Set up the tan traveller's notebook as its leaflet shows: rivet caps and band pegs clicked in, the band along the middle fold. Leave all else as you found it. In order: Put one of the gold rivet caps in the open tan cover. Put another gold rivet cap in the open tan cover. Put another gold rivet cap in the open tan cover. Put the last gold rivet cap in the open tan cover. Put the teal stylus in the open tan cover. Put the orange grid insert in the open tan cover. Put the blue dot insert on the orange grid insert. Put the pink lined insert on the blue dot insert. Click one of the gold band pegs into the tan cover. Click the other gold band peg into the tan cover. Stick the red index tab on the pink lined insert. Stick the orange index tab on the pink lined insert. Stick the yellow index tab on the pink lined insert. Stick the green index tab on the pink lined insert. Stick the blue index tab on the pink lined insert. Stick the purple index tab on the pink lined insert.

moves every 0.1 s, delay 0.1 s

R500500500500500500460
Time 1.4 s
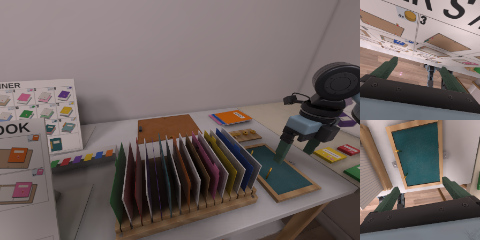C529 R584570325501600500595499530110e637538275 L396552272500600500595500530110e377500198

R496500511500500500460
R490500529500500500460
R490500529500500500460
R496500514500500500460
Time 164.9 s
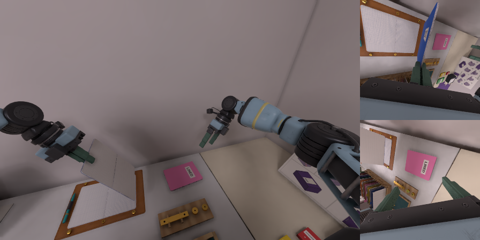C529 R533604378454587482555544571110e592555319 L426586334549586513583450523002e384521253

Le510486502
L500498500
hold
hold
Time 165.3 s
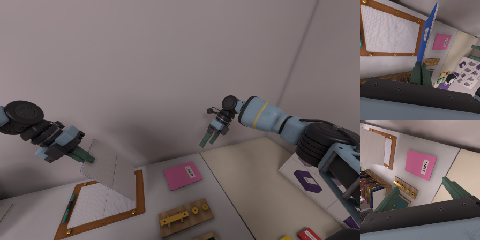C529 R533604378454587482555544571110e592555318 L426585334548587513583450524002e388516254

hold
L496520498500499500500e490516499
L490539495e481532498
Re501500500 L479543492e477539493
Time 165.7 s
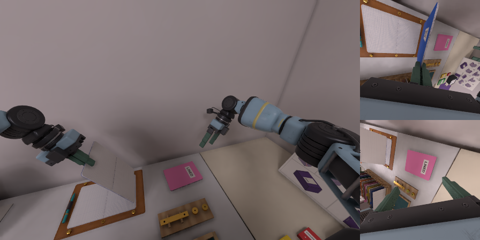C529 R533604377454587482555544571110e592555318 L424594333548587513583450524002e384523253

L471537491e477539490
L472537491e480540489
L478540492500500501500e485541491
L486536495e493529497
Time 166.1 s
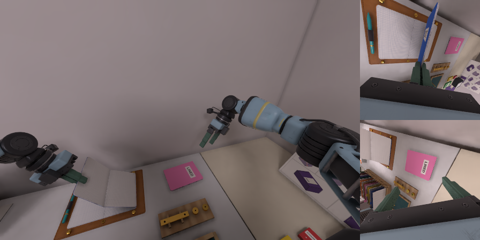C529 R533604377454587482555544571110e593554318 L413611330548587513583450524002e376540249

L492529497
L497521498
R500500500 L499514499
L500506500
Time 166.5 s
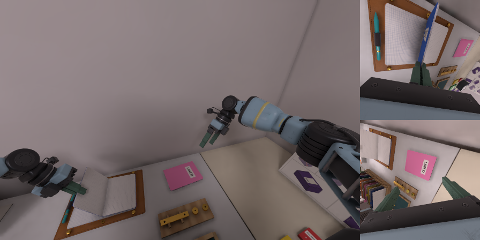C529 R533604377454587482555544571110e592554318 L411621329548587513583450524002e375546249

L500502500
hold
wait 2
L502499502500501500500
L503499503
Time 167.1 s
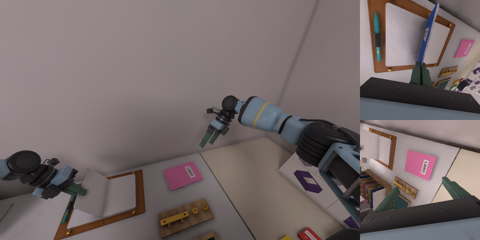C529 R533604377454587482555544571110e592554318 L411622329548587513583450524002e376547250

hold
L500500501
hold
L500499500
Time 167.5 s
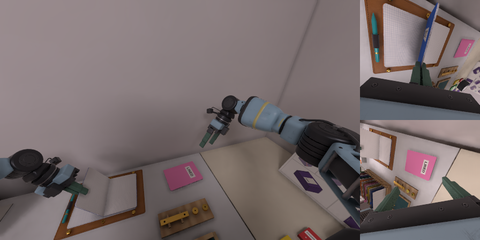C529 R533604377454587482555544571110e592554318 L412622330548587513583450524002e376547251

hold
hold
L500499498
L500499497
hold
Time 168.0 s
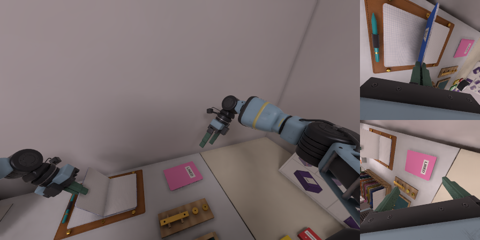C529 R533604377454587482555544571110e592554318 L412621329548587513583450524002e376547250

hold
hold
Le501496501
Le503491504
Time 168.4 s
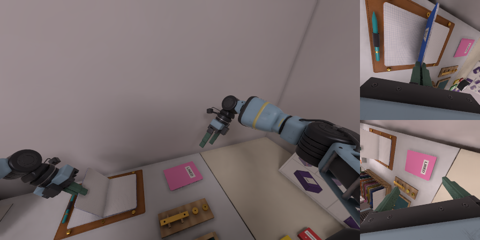C529 R533604377454587482555544571110e592554318 L411621329548587513583450524002e375546250

Le505488506
Le505488505
L499499500e506487506
L499500500e504492504
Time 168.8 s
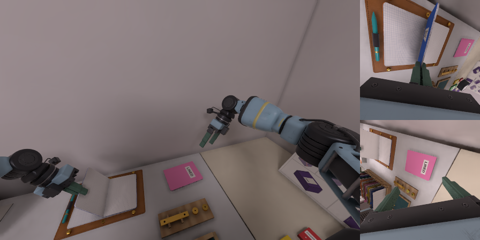C529 R533604378454587482555544571110e592554318 L412621329548587513583450524002e377542252

Le502496502
hold
hold
L500499500500500500521
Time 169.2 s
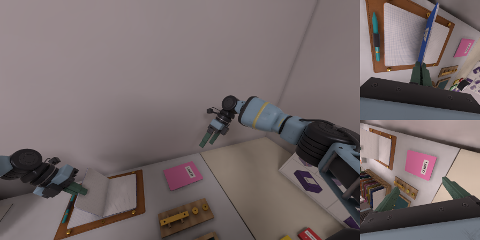C529 R533604377454587482555544571110e592554318 L411621329548587513583450524002e378539253

hold
L500500500
hold
hold
L497501499501500499500
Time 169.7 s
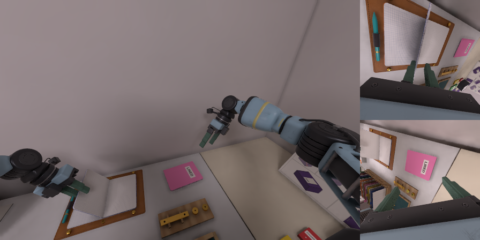C529 R533604377454587482555544571110e592554318 L411621329548587513583450524023e378539253

L493504498501500498500e494510494
L487512496501499496500e490522490
L481521493501500494500e489532487
L479525493502500494500e491536488
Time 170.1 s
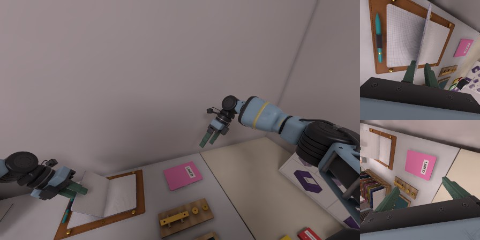C529 R533604377454587482555544571110e592554318 L408623328551585514582447523023e376544250

L482524494502500494500e495534490
L485522494501500496500e498529493
L487520496501500498500
L490516497
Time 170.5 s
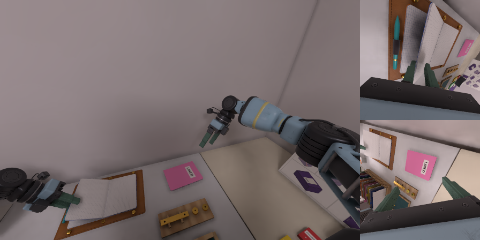C529 R533604378454587482555544571110e592554319 L399635326559579516576439522023e374561246

L493512497500500499500
L494506498
L493501499
L489490497
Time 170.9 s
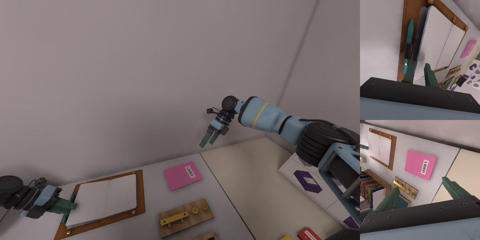C529 R533604378454587482555544571110e592554318 L396639325560579516576438521023e374564246

L486482496
L490486497
L497495499
hold
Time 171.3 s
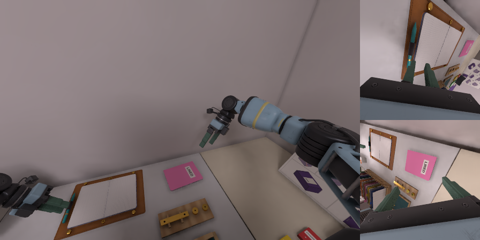C529 R533604378454587482555544571110e592554319 L391634323560579516576438521023e372562244

L500500501
R497502499501498500500 L502498501501501501509
R484514495506489499500 L516486505508508502500
R469526490512479499500 L530474510516516504500e495484495
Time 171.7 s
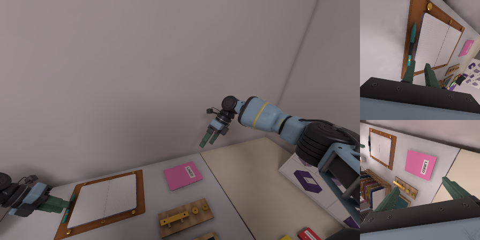C529 R532604377454587482554543572110e592554319 L392634324559579516576439520032e372561244

R463531488514475499500 L536469512519519505500e496483497
R462532488514474499500 L537467513519520505500e498486499
R462533488513474498500 L537468513519519505500e500488502
R462532488513474498500 L537468513519519505500
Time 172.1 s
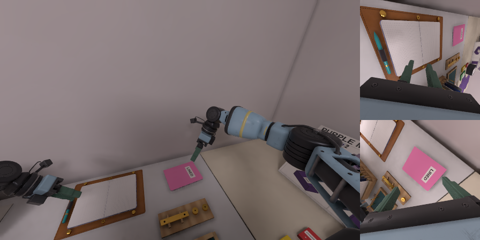C529 R517617373462591484524526593110e584559321 L407621328559578522581444483032e371555242

R462531488513473498500 L537467513520519506500
R463532488511473497500 L536469512519519507500
R462531488511473497500 L534472513519519507500e505490509
R465529489510475498500 L530478514519519507500e507493511
